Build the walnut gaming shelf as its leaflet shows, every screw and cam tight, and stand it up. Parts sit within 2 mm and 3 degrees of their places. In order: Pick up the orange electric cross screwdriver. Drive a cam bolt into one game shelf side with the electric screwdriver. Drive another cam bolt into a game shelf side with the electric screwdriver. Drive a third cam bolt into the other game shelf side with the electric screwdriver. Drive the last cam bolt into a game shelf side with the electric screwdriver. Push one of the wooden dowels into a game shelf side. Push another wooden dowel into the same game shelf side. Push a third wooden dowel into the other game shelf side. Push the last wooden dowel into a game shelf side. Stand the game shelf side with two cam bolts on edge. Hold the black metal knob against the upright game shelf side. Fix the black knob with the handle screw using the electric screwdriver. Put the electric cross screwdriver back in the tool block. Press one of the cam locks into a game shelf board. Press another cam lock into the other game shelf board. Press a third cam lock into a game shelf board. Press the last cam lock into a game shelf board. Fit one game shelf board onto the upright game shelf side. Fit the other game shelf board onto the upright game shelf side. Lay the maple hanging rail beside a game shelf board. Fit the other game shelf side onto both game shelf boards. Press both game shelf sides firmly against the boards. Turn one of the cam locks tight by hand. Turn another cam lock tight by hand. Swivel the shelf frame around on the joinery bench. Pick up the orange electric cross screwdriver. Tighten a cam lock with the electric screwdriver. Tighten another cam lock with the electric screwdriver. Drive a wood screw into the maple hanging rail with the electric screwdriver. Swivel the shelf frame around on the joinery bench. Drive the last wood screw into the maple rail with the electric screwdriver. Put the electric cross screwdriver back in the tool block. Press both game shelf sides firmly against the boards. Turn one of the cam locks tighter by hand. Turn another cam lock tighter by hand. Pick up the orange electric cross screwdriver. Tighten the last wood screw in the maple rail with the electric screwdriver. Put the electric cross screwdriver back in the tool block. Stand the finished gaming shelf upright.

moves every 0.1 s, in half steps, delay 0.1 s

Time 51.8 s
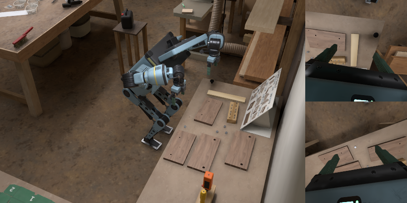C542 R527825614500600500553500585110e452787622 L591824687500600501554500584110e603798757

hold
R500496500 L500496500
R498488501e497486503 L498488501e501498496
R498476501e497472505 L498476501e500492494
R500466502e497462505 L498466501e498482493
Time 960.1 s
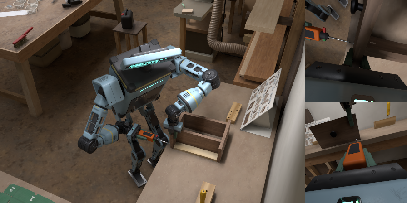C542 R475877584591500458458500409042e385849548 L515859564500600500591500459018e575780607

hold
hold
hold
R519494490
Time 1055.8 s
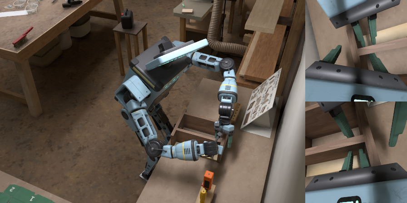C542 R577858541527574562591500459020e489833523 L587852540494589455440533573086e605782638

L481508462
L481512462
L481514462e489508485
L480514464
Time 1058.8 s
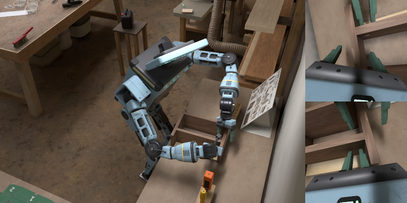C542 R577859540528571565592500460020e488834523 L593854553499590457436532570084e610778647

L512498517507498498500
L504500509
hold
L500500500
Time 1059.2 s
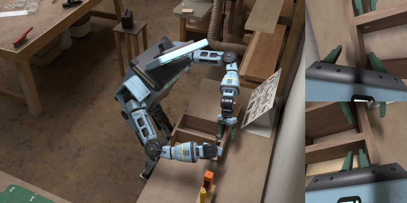C542 R577858540528571565592500460020e488833522 L595853556500592461436530570084e610776650

hold
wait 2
L491500487495502503500
R500498502 L482498473488502505500
L473496458482504506500
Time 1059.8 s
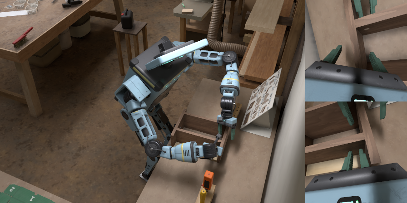C542 R577858540528571565592500460020e488833522 L593853553498590457435532570084e610778649

L467496451480504507500
R499500498 L472496454486502507500
L482498465
L490500475
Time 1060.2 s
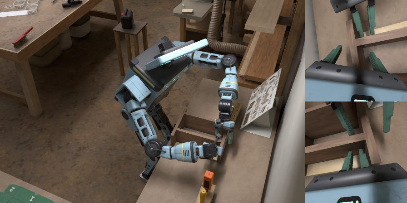C542 R577858540528571565592500460020e488833522 L588852545494585449435536567084e609781646

L494500484
Le495492495
hold
hold
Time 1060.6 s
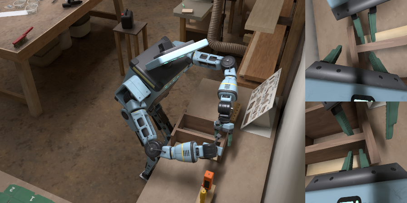C542 R577858540528571565592500460020e488833522 L587852542493585448435536567084e607781642

hold
hold
R501500504 L499500498
R502500507 L498498493
R505502512 L495498488
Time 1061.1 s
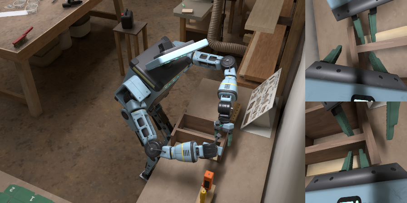C542 R577858541528571565592500460020e488833522 L586852541494585448435536567084e607781642

R507502514 L494498484
R509500521 L491494479
R512498528 L486490474
R512498534 L483488469
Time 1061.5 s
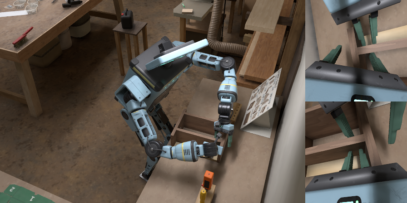C542 R577858541528572564592500460020e488833522 L587853541494587451437535569085e606781640

R515500539 L480486464491498504500
R516500543 L480486464
R516500545 L480484464
L480484464
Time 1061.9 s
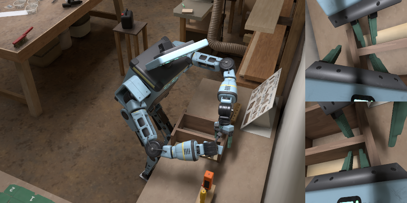C542 R577858541527573562591500459020e488833522 L586853540494589455440533573086e605782638

hold
L480484464
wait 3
R518500546 L480486464
L480488464
L480492464
R517502548 L480496464
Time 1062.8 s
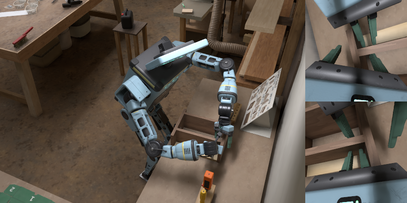C542 R577858541527574562591500459020e489833522 L586853540494589455441533573086e604782638

L480502464
L480504464
L480508464
L480512464
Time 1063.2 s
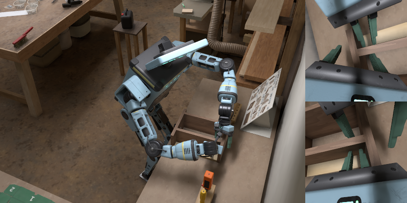C542 R577858541527574562591500459020e489833522 L586853540493589455440533573085e605783638

L481512462
hold
hold
hold
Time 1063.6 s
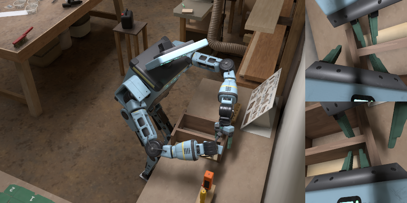C542 R577858541527574562591500459020e489833522 L587854540493589455440532573085e605784638

hold
R518500544 L481508468
R515500541 L483508471
R512500534 L485506478
R510500525 L487504484
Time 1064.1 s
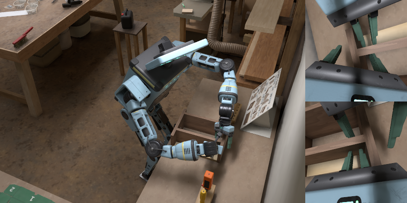C542 R577858541527573562592500460020e488833522 L587854540492588454440533573084e605784639

R508500518 L492504492
R503500511 L495502497
R501500504 L497500503e504492507
R498500500 L498500508
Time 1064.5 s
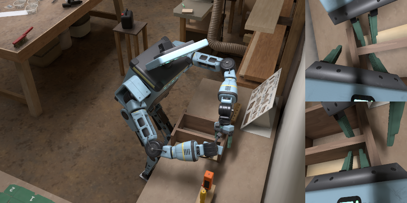C542 R577858541528572564592500460020e488833522 L587854541493586450437535570083e606783641

R497500495 L500500508
R496502493 L505500505
hold
hold
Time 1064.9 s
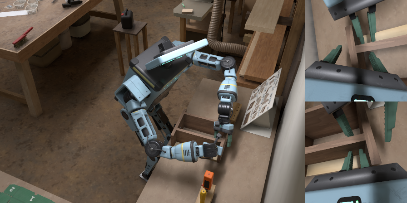C542 R577858540528571565592500460020e488833522 L587854542493585448436536568084e607782642

hold
L505500512502498499500
L513500522507498498500
L520498534509498496500
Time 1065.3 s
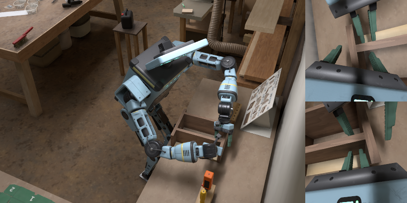C542 R577858540528571565592500460020e488833522 L587854543494586449436536568084e608782643

L524498543512498495500
L527498548514498495500e509480521
L524500543514498495500e507476522
L517498531509498496500
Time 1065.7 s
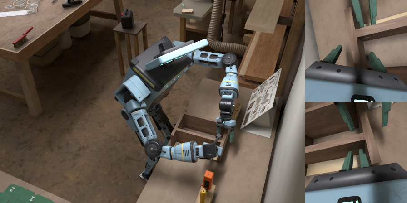C542 R577858540528571565592500460020e488834522 L593854552498590456436532570084e610779647

L512498519505498497500
L506500510
L501500502502500500500
hold
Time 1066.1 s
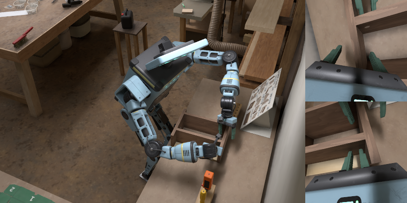C542 R577858540528571565592500460020e488833522 L595853556500592460436531570084e611776650

hold
hold
R498500493 L500482500
R494494484 L500462500
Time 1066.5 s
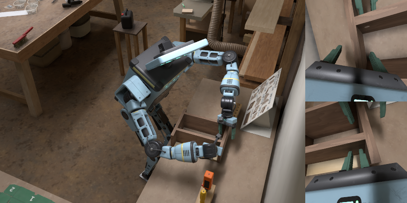C542 R577858540528571565592500460020e488833522 L595853557500592461436530570084e611776650

R493464486 L498438500
R496434493 L496424501500502500500
R494418499 L491432504500514494500e496466509
R485424502 L484454506499530487500e496474507
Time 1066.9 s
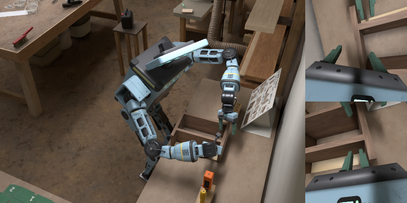C542 R576851538528571565592500460020e488830520 L595841556500592461436530571084e610771652

R450452518 L477478509500548484500e499486506
R415484536500500500500 L470494513501562480500
R394500544 L466498514499566477500
R389502547500500500500e390516487 L466500514499566477500
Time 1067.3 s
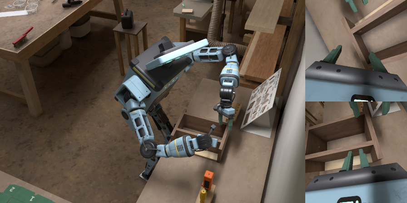C542 R562840543528571565592500460020e474831516 L589834559497592461474537589084e611768654

R387504548 L466502514500566475500
R387504548 L466502514498566475500e500496502
R391504547500500500500 L468502515498566477500e500496502
R400504545 L468500515498566477500
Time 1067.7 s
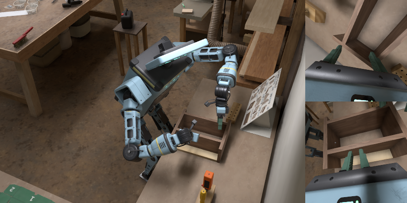C542 R541840552529571564592500460020e455832515 L583835562495592461520539590084e611768655

R426504533 L468500515498566477500
R453502521 L468502515498566477500
R479502511 L468500515498566477500e500500500
L468500515497566479500e498494500
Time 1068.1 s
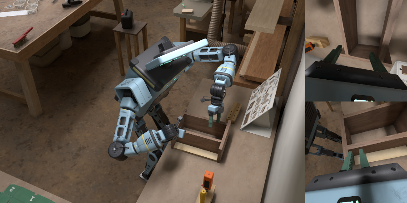C542 R524840560529571564591499459020e437828516 L576835565492592462568533566084e611768656

R500500500 L466500512495566478500
L466502514495566478500
L468502515495568478500
L468500515493568478500e499498498
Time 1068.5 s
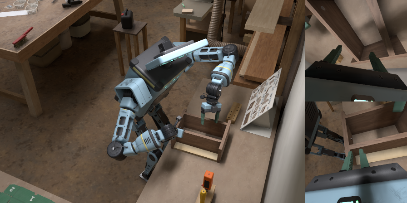C542 R524841560529571565592500460020e436828516 L568835568489593464595521523084e611768655

L468500515493566478500
L466500514493566478500
L466502514493566480500
L468500515491566479500e497500495
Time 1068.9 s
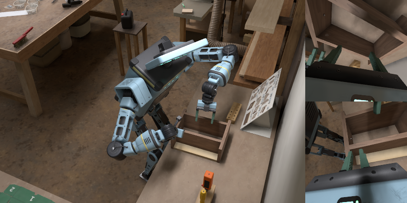C542 R524841560529571565592500460020e436828516 L560835572486593465594502466084e611769654

L468500515491566479500e497498495
L466500514491568479500e499500496
L466500514490568481500e498502493
L468500515490566481500e498502493
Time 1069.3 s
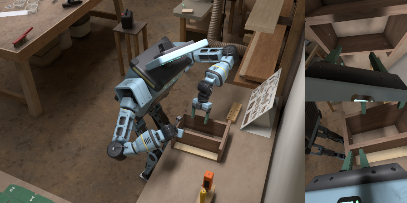C542 R524840560529571565592500460020e436828516 L554834575483593466569487429084e610769653

L468500515490566481500e496502491
L466500514488566481500e496502491
L466502514488566481500e498504491
L468500515486568480500e496502491
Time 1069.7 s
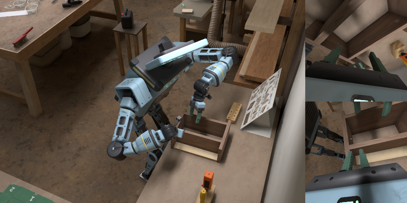C542 R524841560529571565592500460020e436828516 L546834578479593468523473407084e610769652

L468500515486568480500e496500491
L468500515486566482500e493500488
L466500512486566482500e495500488
L466500512486566482500e497502489
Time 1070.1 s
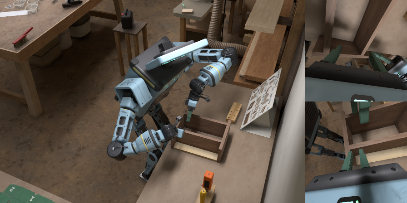C542 R524840560529571565592500460020e436828516 L538834582476592469465463414084e608769648

L468500515485566484500e493500488
L468500515483566484500
L467502517483566484500
L468502515483566484500
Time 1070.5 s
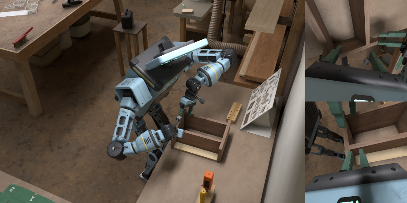C542 R524841560529571565592500460020e436828516 L531834585473592471424461448084e607770646

L468500513485564484500
L470500513485558484500e491496485
L479500511488544489500e488490489
L488500507494528492500e494498492
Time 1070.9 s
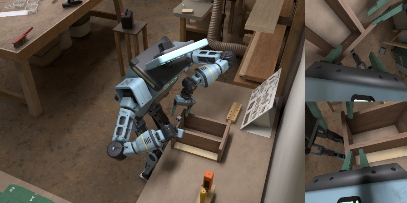C542 R524841560529571565592500460020e436828516 L525834588471592473406467488084e605770643

Le497502495
L498500501
L500500500500500500500
hold
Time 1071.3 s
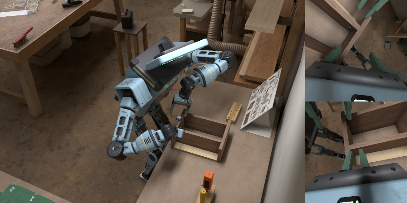C542 R524841560529571565592500460020e436828516 L523834589471592474405470501084e605769642

hold
L500512498
L500526498
L500544498
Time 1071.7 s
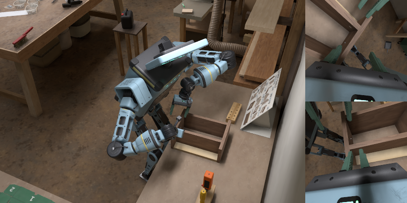C542 R524841560529571565592500460020e436828516 L523837588471592474405470501084e605771641

L500558498
L500560498
L500552498e499530489
L500538498e496518491
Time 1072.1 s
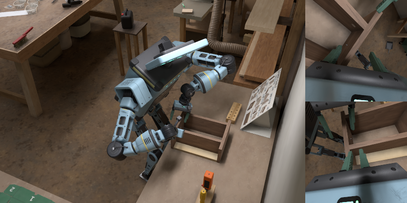C542 R524841560529571565592500460020e436828516 L523848588471592474405470501084e605777640

L500524500
hold
L502504500
hold
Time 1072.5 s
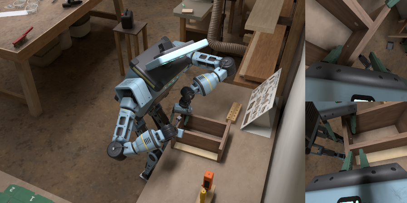C542 R524841560529571565592500460020e436828516 L523853588471592474405470501084e604780638

hold
hold
R502510500 L493498486495498503500
R504524501 L484498471488498505500
R508540502 L476498457484498508500
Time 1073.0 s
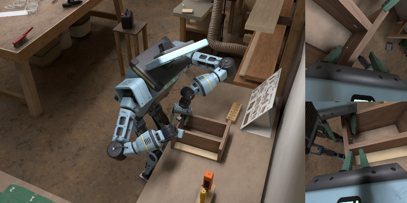C542 R524843560529571565592500460020e436829517 L522852585469590470405468501084e604782638

R509550504500498500500 L469498449481496510500
R509548506 L474498454486496505500
R509542506 L482498465493498502500
R505532505 L490498475
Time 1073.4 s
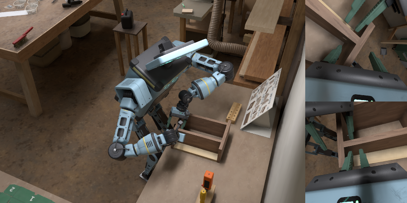C542 R526853562528571565592500461020e436833519 L516852575466585461407464502084e601786633

R503524505 L495500486
R503516505 L498500493
R501510502
hold
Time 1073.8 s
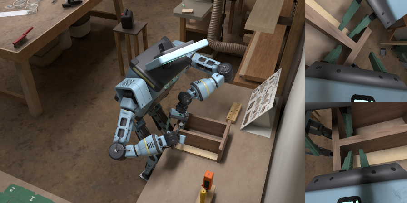C542 R526857563528571565592500461020e436835520 L515852573466585460407464502084e600786632

hold
hold
R501500504 L499500498
R502500507 L498500493
R505500512 L495498488
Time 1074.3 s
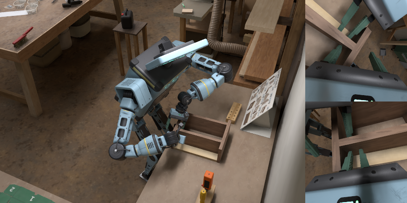C542 R527857563528571565592500461020e436835520 L515852573466585460407464502084e600786631

R507500514 L494496484
R507498520502500500500 L491494479
R509498529 L488492472
R512500536 L485492468
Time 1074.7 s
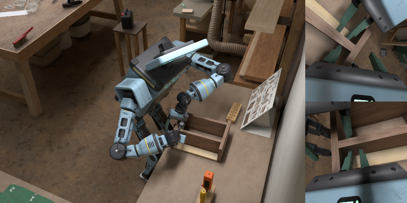C542 R527857563528572563592500460020e437835520 L515852572468587463406465499085e598786630

R512502542 L484490463
R514502545 L483490461
R513500547 L483490461
hold
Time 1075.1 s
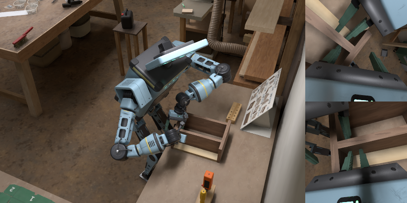C542 R528857563527574561592500460020e439835520 L514852571471589466406467494086e596785628

hold
hold
L486490466
R512502544 L485492468
R512502542 L485496468
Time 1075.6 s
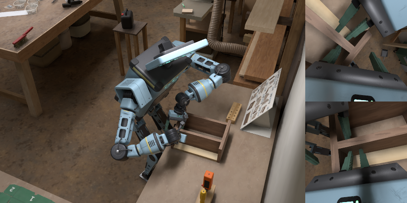C542 R527857563527575561592500460020e439835519 L514852571471589466406467493086e596785628

L485500468
L485504468
L485506468
L485508468
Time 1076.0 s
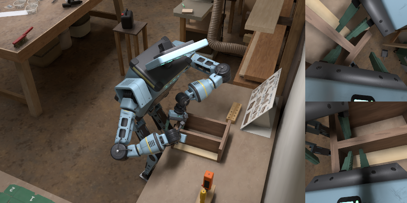C542 R527857563527574561592500460020e439835520 L514853572471589465406467494086e596785628

L483510467
L483512467
L483512467
L483512467
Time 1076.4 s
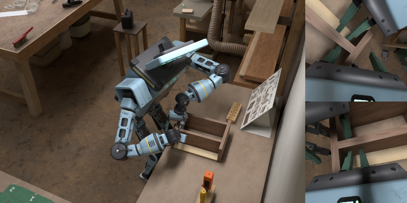C542 R527857563527574561592500460020e439835520 L515854571472589464405468494085e596786628

L483514467
hold
hold
hold
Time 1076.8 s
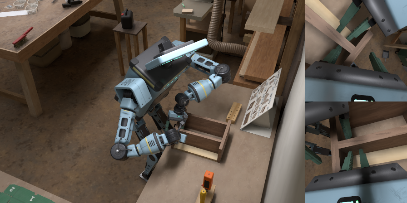C542 R527857563527574561592500460020e439835520 L515854571473589463405469494085e596786627

hold
R509502537 L486512472
R508500533 L487510476
R506500524 L492508484
R502502515 L494504492
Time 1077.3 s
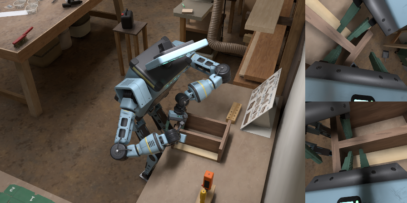C542 R527857563527573562592500460020e438835520 L515854572472588462405468496084e597786628

R500502506 L496502499
R498502500 L499500504
R497502495 L500500508
R496500493 L502500509
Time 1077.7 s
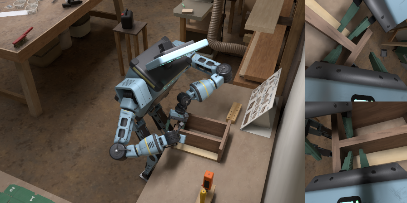C542 R527857563528571565592500461020e437835520 L515853572468586460406465501084e599787630

hold
hold
hold
L506500510502502499500
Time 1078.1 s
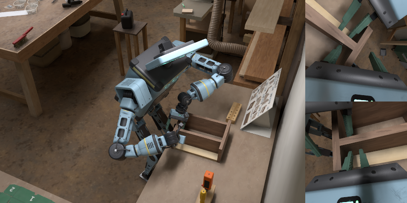C542 R526857563528571565592500460020e436835520 L515853573466585460407464502084e600788632

L511500521505502497500e508482510
L518498535509502496500
L521498547514502495500
L525498549514502493500
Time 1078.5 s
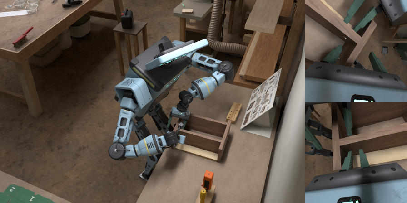C542 R526857562528571565592500460020e436834520 L518853579467588465406466502084e601785634

L522498545514502495500
L517498531509502496500
L510500519507502498500
L504500509
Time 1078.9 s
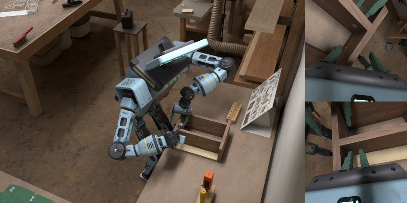C542 R526857563528571565592500460020e436835520 L523853588470592473405469501084e604781638

hold
hold
R498500491 L500478500
R494496484 L500454500
